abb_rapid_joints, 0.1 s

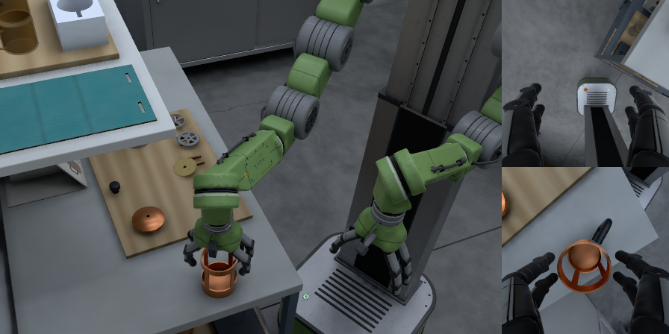R joints -11 45 0 58 119 145 13, 606 -109 943, -14 -9 -99, -50 86 -1, 90, tips 18 -53 146, 18 53 146, -18 52 146, -18 -53 146. L joints -8 -35 85 62 124 144 -140, 435 145 986, 1 -2 -100, -2 -100 2, 126, tips 18 74 147, 18 -74 147, -18 -74 147, -18 74 147. Torso joints 789. Base. Camera 1134 372 1901, -57 -44 -69, -65 76 4
T_ROB_R: MoveAbsJ [-11.2,45.2,-0.4,57.6,118.8,144.6,12.5], vmax, fine, tool0;
T_ROB_R: g_MoveTo 89.7;
T_ROB_R: Set_thumb [18.3,-53.1,146.4];
T_ROB_R: Set_index [18.4,52.6,146.3];
T_ROB_R: Set_middle [-18.4,52.4,146.1];
T_ROB_R: Set_ring [-18.4,-53.2,146.5];
T_ROB_L: MoveAbsJ [-8.0,-35.0,85.3,61.8,123.6,144.4,-139.9], vmax, fine, tool0;
T_ROB_L: g_MoveTo 126.1;
T_ROB_L: Set_thumb [18.4,74.0,146.6];
T_ROB_L: Set_index [18.4,-74.1,146.5];
T_ROB_L: Set_middle [-18.4,-74.1,146.5];
T_ROB_L: Set_ring [-18.4,74.1,146.5];
Set_torso [788.7];
Set_base [0.0,0.0,0.0];

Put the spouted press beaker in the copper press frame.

T_ROB_R: MoveAbsJ [-11.2,44.2,1.2,58.5,116.5,147.3,10.0], vmax, fine, tool0;
T_ROB_R: g_MoveTo 90.2;
T_ROB_R: Set_thumb [18.2,-53.2,146.4];
T_ROB_R: Set_index [18.4,53.0,146.3];
T_ROB_R: Set_middle [-18.4,52.7,146.1];
T_ROB_R: Set_ring [-18.4,-53.7,146.4];
